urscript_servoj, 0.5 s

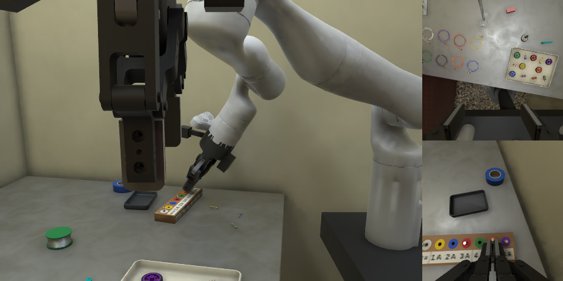R joints -155 -67 -97 136 -113 72 -79, 478 -491 46, 51 -19 -84, -34 -94 0, 4. L joints 25 16 3 84 -1 80 158, 454 165 307, 0 0 -100, 0 -100 0, 85. Camera 416 404 368, 1 -97 -23, -100 -1 0
servoj([-2.7103, -1.1730, -1.6870, 2.3822, -1.9790, 1.2529, -1.3872]) # right
rq_move(244) # right
servoj([0.4385, 0.2803, 0.0608, 1.4613, -0.0171, 1.4004, 2.7648]) # left
rq_move(0) # left

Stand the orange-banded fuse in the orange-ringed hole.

servoj([-2.7108, -1.1747, -1.6886, 2.3804, -1.9785, 1.2521, -1.3890]) # right
rq_move(199) # right
